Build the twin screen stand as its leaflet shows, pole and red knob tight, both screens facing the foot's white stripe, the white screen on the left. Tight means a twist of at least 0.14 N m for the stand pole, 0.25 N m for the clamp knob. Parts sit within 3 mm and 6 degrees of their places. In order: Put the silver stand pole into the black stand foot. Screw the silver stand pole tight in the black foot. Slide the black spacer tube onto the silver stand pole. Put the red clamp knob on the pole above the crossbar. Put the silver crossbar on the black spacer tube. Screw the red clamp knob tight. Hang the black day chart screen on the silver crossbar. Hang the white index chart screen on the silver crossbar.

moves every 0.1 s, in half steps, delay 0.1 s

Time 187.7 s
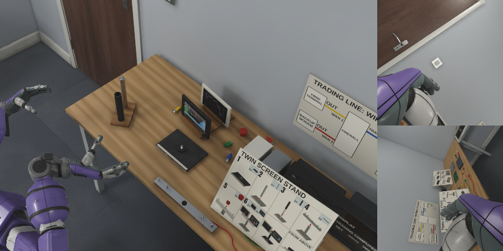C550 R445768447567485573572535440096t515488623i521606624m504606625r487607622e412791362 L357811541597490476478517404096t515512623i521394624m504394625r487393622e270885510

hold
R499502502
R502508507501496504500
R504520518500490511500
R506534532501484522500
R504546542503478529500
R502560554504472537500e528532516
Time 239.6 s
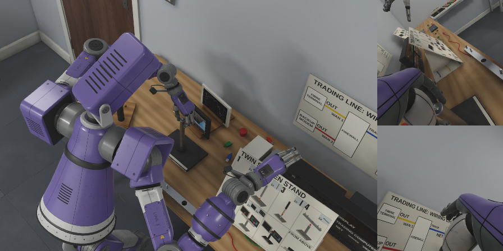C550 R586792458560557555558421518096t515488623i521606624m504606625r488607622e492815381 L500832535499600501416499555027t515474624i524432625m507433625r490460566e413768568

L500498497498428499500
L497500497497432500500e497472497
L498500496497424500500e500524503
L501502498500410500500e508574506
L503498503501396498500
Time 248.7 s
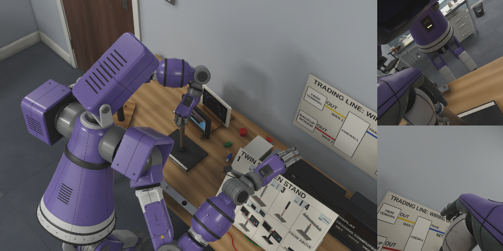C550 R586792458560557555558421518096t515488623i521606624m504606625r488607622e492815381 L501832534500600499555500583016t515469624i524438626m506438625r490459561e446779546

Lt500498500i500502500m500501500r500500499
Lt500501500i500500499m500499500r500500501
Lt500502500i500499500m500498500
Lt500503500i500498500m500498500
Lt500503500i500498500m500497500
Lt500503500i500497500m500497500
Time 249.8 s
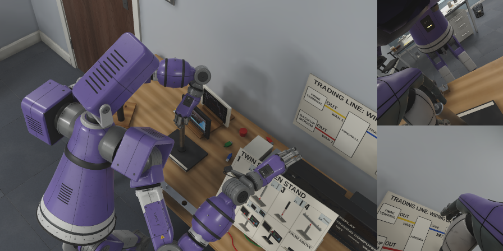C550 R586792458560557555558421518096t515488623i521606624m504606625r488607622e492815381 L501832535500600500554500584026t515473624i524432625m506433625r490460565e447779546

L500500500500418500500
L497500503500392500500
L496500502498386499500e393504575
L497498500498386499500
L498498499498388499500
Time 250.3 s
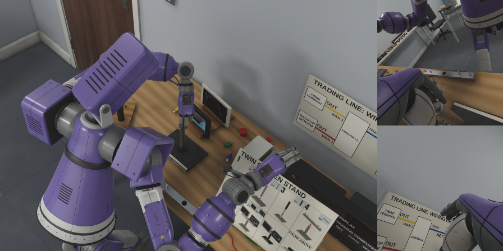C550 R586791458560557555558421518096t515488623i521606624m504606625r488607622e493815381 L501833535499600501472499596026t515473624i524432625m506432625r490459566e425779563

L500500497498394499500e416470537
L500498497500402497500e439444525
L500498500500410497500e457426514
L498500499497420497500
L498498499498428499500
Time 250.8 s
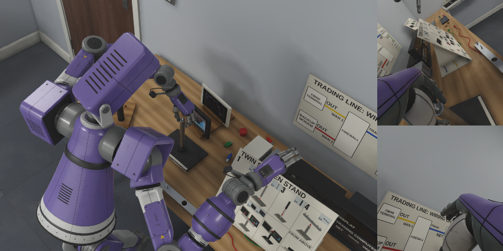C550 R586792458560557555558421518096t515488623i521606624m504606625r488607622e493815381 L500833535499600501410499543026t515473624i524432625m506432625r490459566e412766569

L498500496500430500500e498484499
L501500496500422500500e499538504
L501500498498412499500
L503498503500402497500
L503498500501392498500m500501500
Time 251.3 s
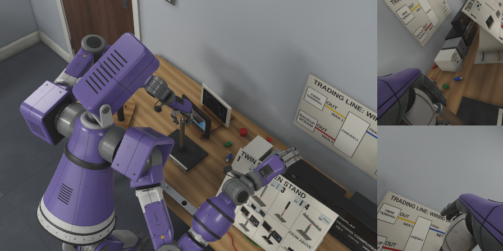C550 R586791458560557555558421518096t515488623i521606624m504606625r488607622e493815381 L500833534499600499404499473026t515473624i524432625m506432625r490459566e414769568

L503500500501388498500t500496500i500504500m500505500
L501500498502388501500e589512457
L501500498502386501500t500496500i500504500m500505500
L501500498502388501500t501500500i500499500m500501500
L500502497500452503500t501495499i499501500m500502499r500500499e539510475
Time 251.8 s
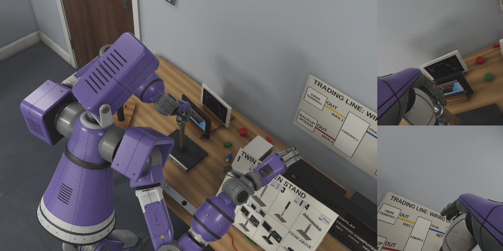C550 R586792458561557555558421518096t515488623i521606624m504606625r488607622e492815381 L501832534501600499469500405019t514471624i524436625m506437626r490459566e434775558

L498502499500536503500t502488497i499504499m500505498r500500497
L496500502502598501500t501485495i499507498m500507496e429474546
L496500502502616501500t500491497i500503499m500505498r500500497
L499500502500620500500t498490497i500502499m500506497r500500497e407484545
L500500503499618502500t498489496i499503499m500507497
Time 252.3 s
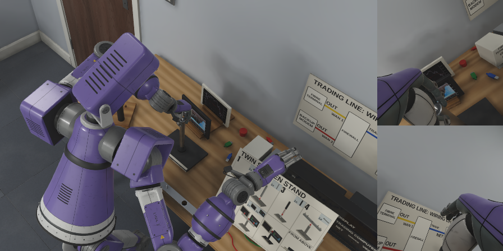C550 R586792458560557555558421518096t515488623i521606624m504606625r488607622e493815381 L501833534499600500417500445014t517468624i523439624m506437625r490459562e420771566

L499500504500610500500t498488496r500500497e431482524
L499500504498594499500e460472511
L500500503498584499500t498487496i500505499m499508497r500499497
L502500504497580500500
L503500505498578499500t497487496r500499498
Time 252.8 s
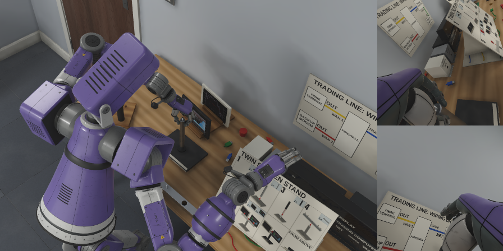C550 R586792458560557555558421518096t515488623i521606624m504606625r488607622e493815381 L500833534499600501403499526014t517467623i524439624m506438625r490459557e411766569

L503498505498576499500e508554499
L503500505500584500500i499504499r500499499
L505500504500594500500
L505500504497602500500
L506500502497612500500t496488497m501507498
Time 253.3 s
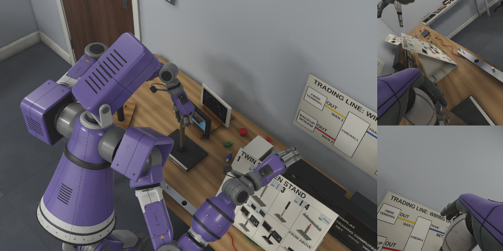C550 R586791458561557555558421518096t515488623i521606624m504606625r488607622e492815381 L500833534500600501449499586013t517467623i524439625m505438625r490457556e418779566

L506500502497614500500
L506500499500618500500t495490497i499504499m500507498e612496432
L506500499500620500500t495492497i499503499m500506498
L504500498500622500500t495494497i499502499m500505498
L505500497499596502500t495496498i499502499m500504498
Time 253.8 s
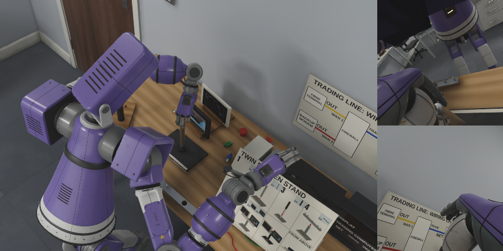C550 R586792458561557555558421518096t515488623i521606624m504606625r488607622e492815381 L500833535501600500546499589014t516467624i524438625m507436626r490457556e443780549

L504500495500556503500m500505498
Lt497492498i499504499m499507498
Lt500488496i499507498m499508497
Lt501487496
Lt501493498i500503499m500504498
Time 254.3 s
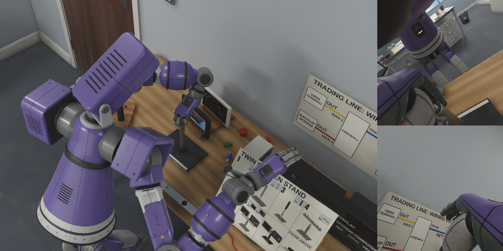C550 R586792458560557555558421518096t515488623i521606624m504606625r488607622e492815381 L501833535500600500566500575015t513468623i524438625m506438625r490457556e449779543

Lt500499500i499500500m501500500
Lt500501500i500499500m500499500
Lt500502500i500498500m500498500
Lt500502500i500498500m500497500
Lt500502500i500497500m500497500
hold
Lt500502500i500499500m500498500r500501504
L500500500500480500500t501502500i500499500r500501505e485496519
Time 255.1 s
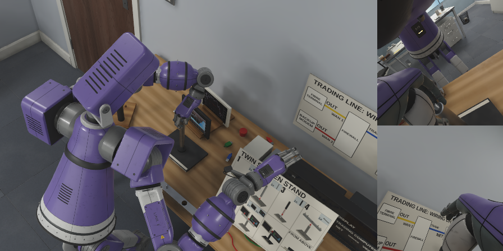C550 R586792458560557555558421518096t515488623i521606624m504606625r488607622e492815381 L501833534500600500566500575022t513471624i524434625m506434625r490457556e449779542

L500500500500438500500t501502500r500501505
L499500504500404500500r500501505
L497498503498390499500t501502501r500501505e402512583
L499498502498386499500t501501501
L497500500498382499500
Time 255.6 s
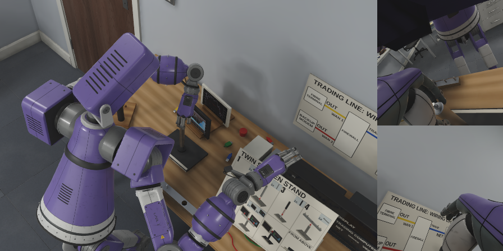C550 R586792458560557555558421518096t515488623i521606624m504606625r488607622e493815381 L501833535499600501506499600026t514474624i524433625m506432625r490460565e431781559

L497500500498388499500e397492553
L497500500498388499500
L500498500498396496500e429450530
L500498497498406496500
L498498499500416497500
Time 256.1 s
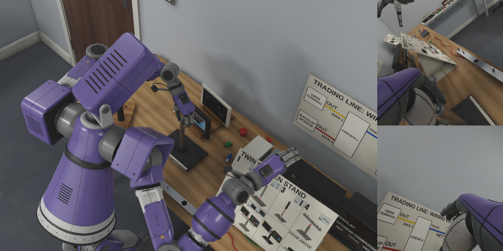C550 R586792458560557555558421518096t515488623i521606624m504606625r488607622e493815381 L501833535499600501422499562026t515474625i524433625m506432625r490460566e412773569

L497500497498422499500e485466503
L500500497498422499500e490514502
L500500497498418499500e500558500
L502500501500408500500e518564494
L502498501500398500500t500499500i500499500
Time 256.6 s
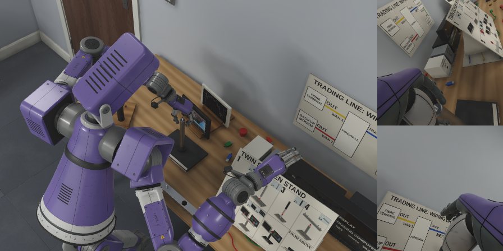C550 R586792458560557555558421518096t515488623i521606624m504606625r488607622e493815381 L500833534499600500400499497026t515474625i524433625m506432625r490460566e411776569

L503498500501388498500t500494500i500504500m500505500
L503500500503384500500i500504500e586516464
L501500498502386501500m500505500
L501500498502388501500t500498499i500499500m500500499e594504448
L501500498502444501500t501493498i500501500m500501499e551480472
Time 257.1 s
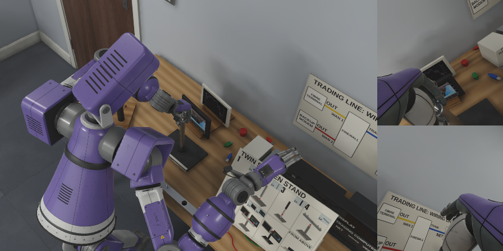C550 R586792458560557555558421518096t515488623i521606624m504606625r488607622e493815381 L501833534501600499446499416018t514470625i524436625m506437625r490460566e430781560

L500500500502526501500t502489497i499503499m500504498r500500497
L497500503502588501500t502485495i499506498m500507497
L496500502502610501500t502484495i499505498m500507497r500500497
L497500503502616501500t499484495i500504499m500508497r500500497
L500500503499614502500t498485495
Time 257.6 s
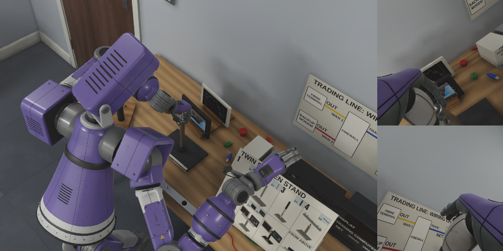C550 R586791458560557555558421518096t515488623i521606624m504606625r488607622e493815381 L500833534500600500417500444014t517467624i523439624m506437624r490459562e418777567

L500500503499608502500r500500497e440484520
L500500503498600499500r500500497
L502500504498590499500t497487496m499507498
L502500504498588499500i499503499r500499498
L505498504498586499500
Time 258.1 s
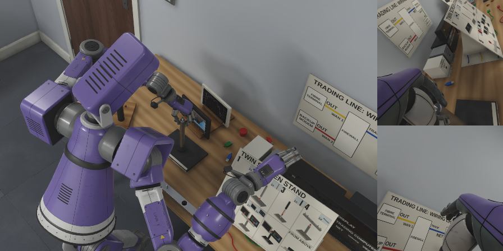C550 R586792458560557555558421518096t515488623i521606624m504606625r488607622e492815381 L500833534499600501404499528014t517467624i524439624m506437625r490459558e409775569

L505500504498588499500t496488496m500506498r500499498e532526490
L505500504498596499500t496489496i500502499r500499499
L505500504498604499500m500505498
L506500502497614500500t495490497r499499499e591520458
L507500501499614502500t495489497
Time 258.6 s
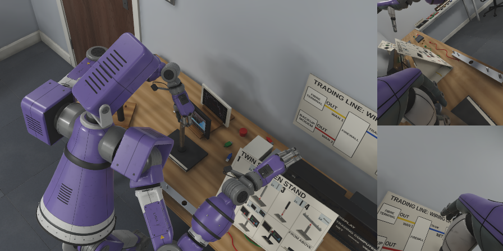C550 R586791458561557555558421518096t515488623i521606624m504606625r488607622e493815381 L500833535500600501457499590014t517467624i524438624m506437625r490458556e423782564

L506498499500614500500t495488496i499504499m500507497
L504500498500616500500i499505499
L505500497500614500500e602480416
L505498497499602502500t496489496
L504498495499560502500t496490496i499504499
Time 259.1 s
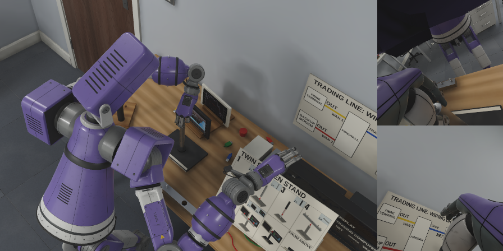C550 R586791458561557555558421518096t515488623i521606624m504606625r488607622e493815381 L500833535500600501552499586014t515466624i524438624m506436625r489457555e447779545

hold
Lt496490497
Lt497489496
Lt498492498i500502499m500505498
Lt500498500i500501500m500501500
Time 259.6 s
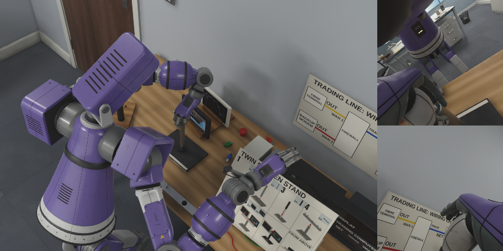C550 R586792458560557555558421518096t515488623i521606624m504606625r488607622e492815381 L500833535500600501566500575014t514467624i524438624m506436625r489457555e449779543

Lt500501500i500499500m500499500
Lt500501500i500498500m500499500
Lt500502500i500498500m500498500
Lt500502500i500498500m500497500
L501500498t500502499m500498500
hold
